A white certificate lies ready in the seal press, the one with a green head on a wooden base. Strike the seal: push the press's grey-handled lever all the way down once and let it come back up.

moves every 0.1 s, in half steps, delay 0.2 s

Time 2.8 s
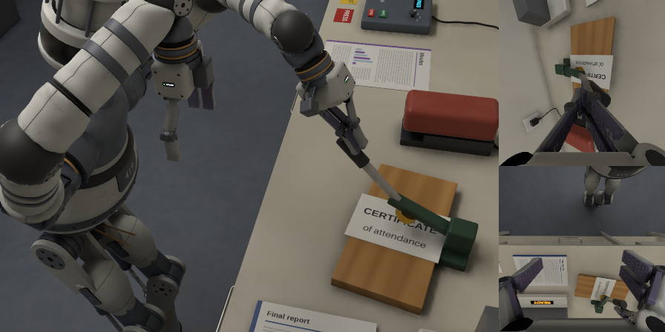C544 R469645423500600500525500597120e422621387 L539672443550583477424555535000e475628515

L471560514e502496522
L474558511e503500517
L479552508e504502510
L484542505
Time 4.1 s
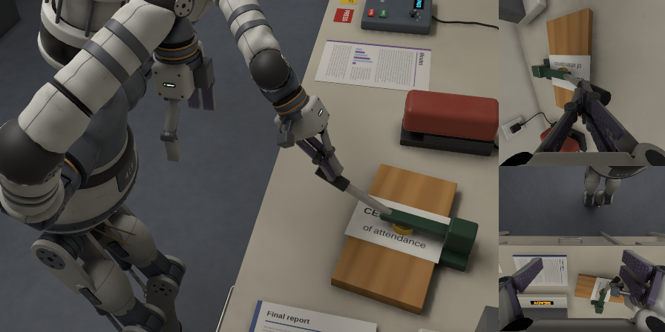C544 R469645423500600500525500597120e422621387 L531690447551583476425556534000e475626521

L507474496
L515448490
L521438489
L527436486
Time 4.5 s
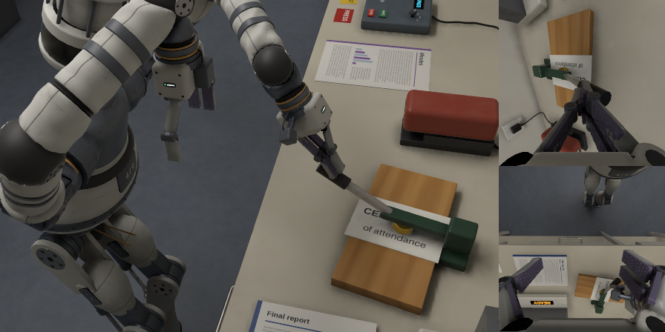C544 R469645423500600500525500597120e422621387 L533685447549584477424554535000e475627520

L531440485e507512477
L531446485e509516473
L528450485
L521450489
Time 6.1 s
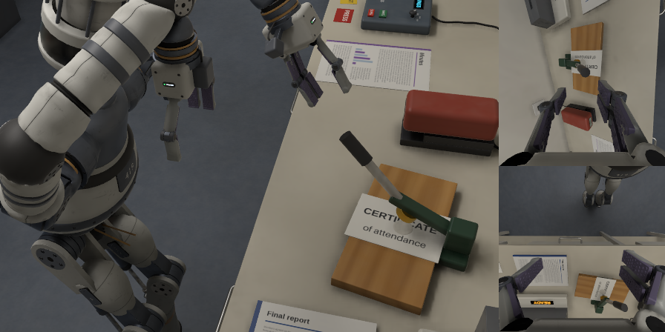C544 R469645423500600500525500597120e422621387 L527648455550584477424555535078e467620525

L502502499500500500525
L500500500
hold
L500500500
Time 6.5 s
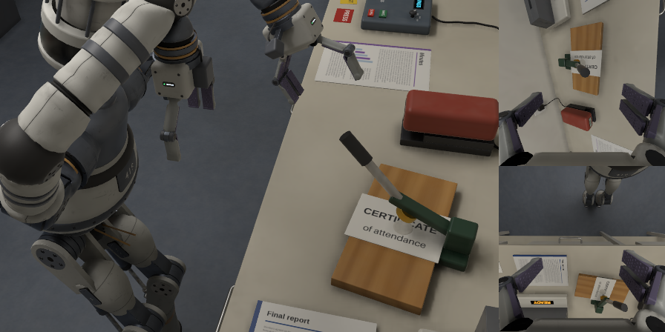C544 R469645423500600500525500597120e422621387 L527649454549584477424554535119e468620525

hold
hold
hold
hold
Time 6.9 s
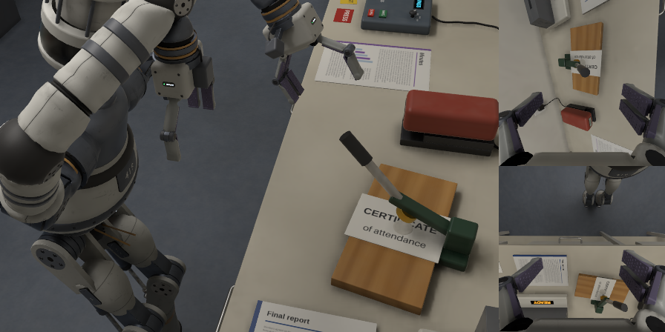C544 R469645423500600500525500597120e422621387 L527648455549584477424554535119e468620525

hold
hold
hold
hold
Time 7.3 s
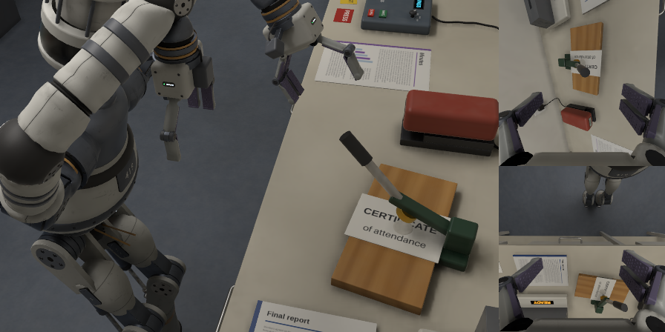C544 R469645423500600500525500597120e422621387 L527648454549584477424554535119e468620525

done
